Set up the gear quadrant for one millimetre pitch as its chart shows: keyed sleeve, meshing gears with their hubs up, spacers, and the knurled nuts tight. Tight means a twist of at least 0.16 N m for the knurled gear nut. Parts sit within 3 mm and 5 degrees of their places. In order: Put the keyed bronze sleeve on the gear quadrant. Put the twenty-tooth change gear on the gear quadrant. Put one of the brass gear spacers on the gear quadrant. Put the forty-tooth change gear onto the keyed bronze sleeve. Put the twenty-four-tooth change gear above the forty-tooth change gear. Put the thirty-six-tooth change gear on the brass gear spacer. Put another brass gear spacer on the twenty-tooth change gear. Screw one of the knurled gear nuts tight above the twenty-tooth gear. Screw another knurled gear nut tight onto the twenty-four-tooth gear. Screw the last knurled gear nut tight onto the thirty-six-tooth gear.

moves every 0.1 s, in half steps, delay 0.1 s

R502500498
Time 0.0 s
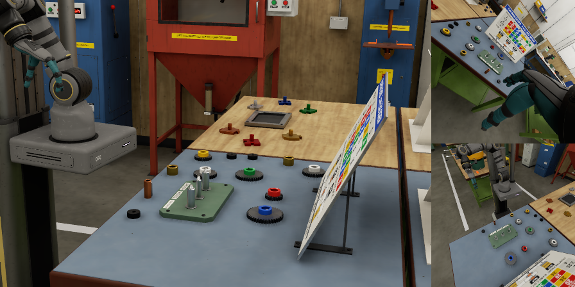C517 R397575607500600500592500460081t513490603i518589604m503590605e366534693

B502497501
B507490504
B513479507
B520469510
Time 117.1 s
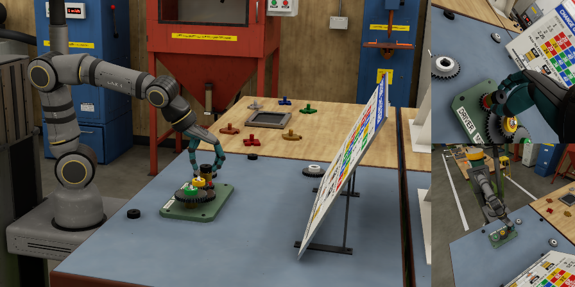C517 R496623600498600500599502512033t513517604i521562605m506562605e398569624

R504494499503342494500
R506492499503340492500t500501500i499499500m500499500
R506492501503340492500t500505500i499496500m500496500
R506496501503346496500
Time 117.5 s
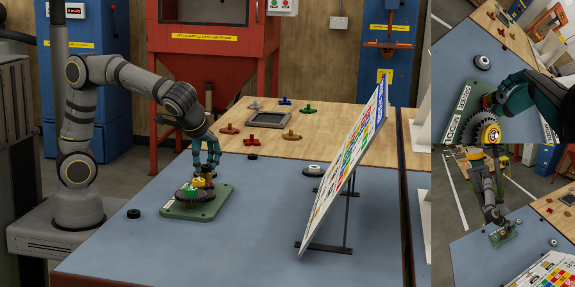C517 R496623600499600499556502583032t513517604i520561605m506562605e420569625

R504500501504418499500i500496500m500496500
R502502500504512501500t500503500i500499500m500499500
R498500500504592501500t501520494i499491498m499492497
R498500500502634500500t504534486i498484495m499485494
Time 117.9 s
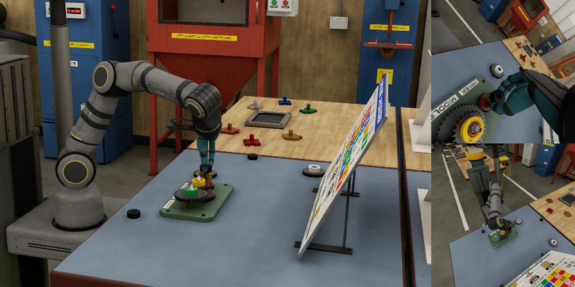C517 R497623600500600499524501597026t513520604i520559605m506558605e437574626

R498502500502650500500t505537482i498482494m499484493
R500502502502656500500t506534484i498481494m500484494
R502500502502654498500t506531486i498483494m500484494
R502498502501652496500t506526489i497485495m500487495
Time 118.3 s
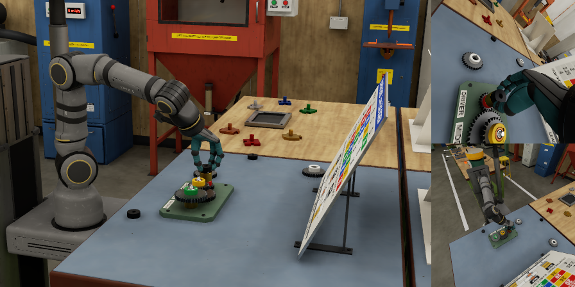C517 R496623600497600500587502549021t510524604i521557605m505557604e411568622

R502498502497650495500t506521493i497488497m500489497
R504498503497650495500t506516495i497491498m500492498
R504500501496652497500t505512496i498492498m500493498
R504500501496654497500t505510497i498493498m500494498
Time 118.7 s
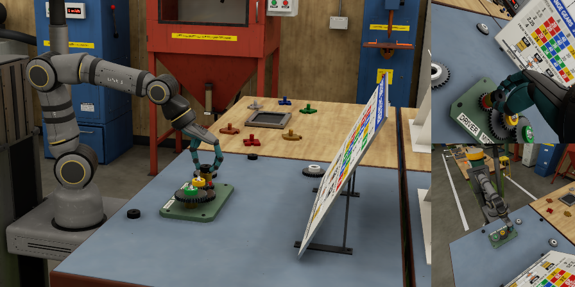C517 R496623600498600501595502469022t511523604i520558605m505558605e396570625

R504500499496658499500t504509498m500495498
R504500499496660499500t504511497i499492498m500494498
R504500499496660499500t504517495i499489497m500491497
R504500499496660499500t504521493i499488497m500490497
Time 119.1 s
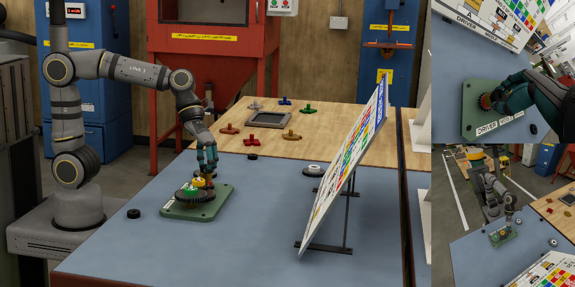C517 R496623600499600502540502408023t513522604i520558605m505557605e404568632

R502500498496660499500t502510498i499494499m500495499
R502500498496660501500t500499500i499501500m500501500
R502500498498600502500i499502500m500502500
R502500498498506502500t501498500i500503500m500502500
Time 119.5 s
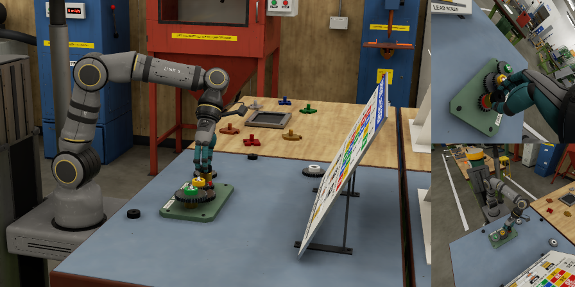C517 R496623600501600501456502410025t512521604i520558605m505558605e424570627

R500500498498420502500t501498500i500503500m500502500
R498500500500372500500m500502500
R498498498500352500500i500501500
R498498500498346500500t500498500
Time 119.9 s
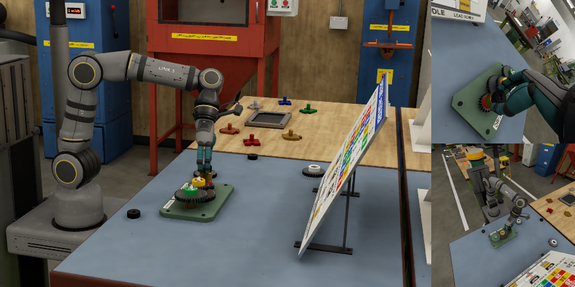C517 R496623600500600502491502400030t513519604i520562605m505560605e420569628

R498498500498342500500
R500498498498342498500
R500496498499344496500m500501500
R501496496499346494500e452508450
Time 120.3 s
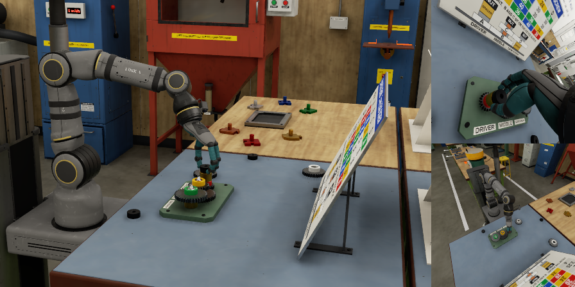C517 R496624601498600501570503429032t513517604i520562605m505561605e402569633

R503496494501348494500
R503498494501350496500
R503500494503348496500
R505498497503346496500
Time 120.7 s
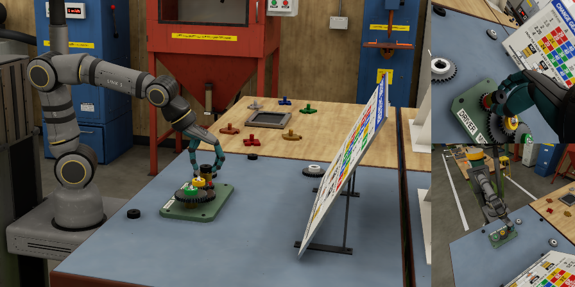C517 R496623600498600500600502504032t513517604i520562605m505562605e397570625

R504496499503344494500
R506492499503342494500
R506492501503340492500t500504500i500496500m500496500
R506494501503338494500
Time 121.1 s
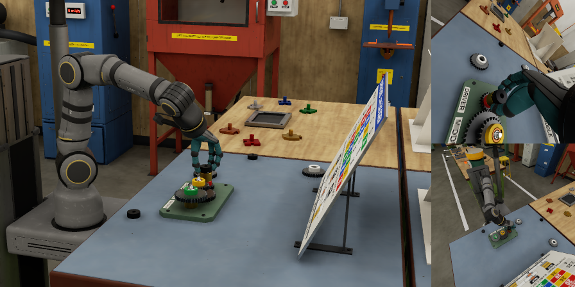C517 R496623600498600499564502577032t513517604i520562605m505562605e417569624

R504498503505360497500t500504500i500496500m500496500
R502502500506408501500t500499500i499500500m501500500
R500502500506452503500t501514497i499494499m500494498
Rt503529489i498486496m500487495
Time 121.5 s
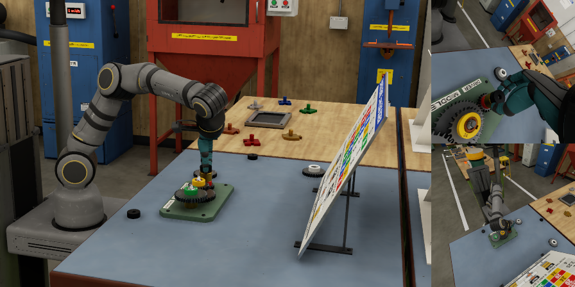C517 R496623600501600500500500600027t513519604i520559605m505559605e440576626

Rt505539481i498479493m499482492
Rt503532485i498483494m499486494
R500500502500500500500t502527489i499485495m499487495
Rt503526490
Rt503524491i499487496m501489496
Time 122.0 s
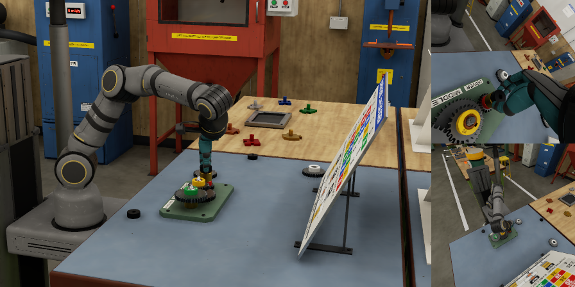C517 R496623600500600501495499600022t513523604i520557605m504556604e442577625

Rt502521493i498490497m501492497
R500498500500522500500t501515495i498493498m501494498
R500498500500568500500t500513497i498494499m500495499
R500500500500612500500t501512497i499495499m500496499
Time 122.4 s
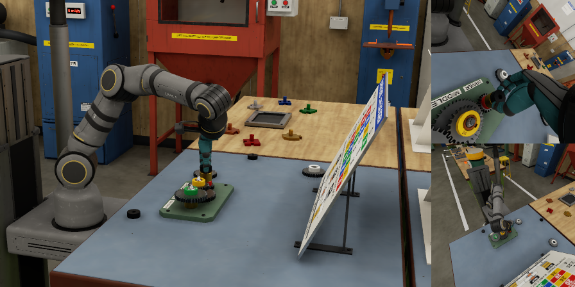C517 R496623600500600500501500600023t513522604i520557605m505556605e442577625

R500500500500640500500
R500500500502652502500t501511498
R500502500502656500500t501513496i499494498m500495498
R500502500502656498500t502516496i499492498m500493498
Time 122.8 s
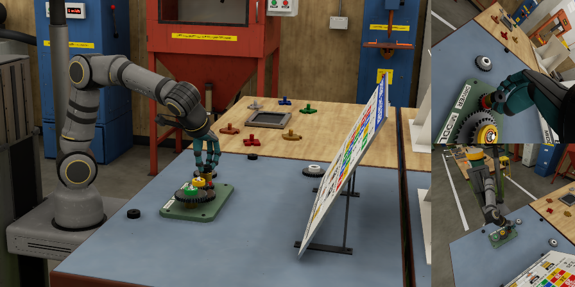C517 R496623600498600499568502573023t512521604i520557605m505557605e422569625

R502500500501652496500t503516495
R502498500499650496500t504521493i498489497m500489496
R502498500497650495500t505522493i497488497m499488496
R502498500496650497500
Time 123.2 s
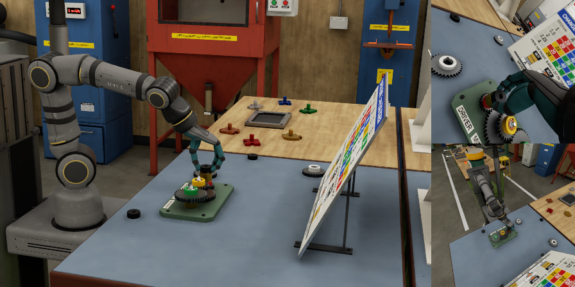C517 R496623600498600501600502497022t511523604i521557605m506558605e398569622

R502500498496652499500t504521493i498488497
R502500498496656499500t503519494i498488497m500490497
R503500496496658499500t503516495i499489497m501491497
R503500496496660499500t503514496i498491498m501492498
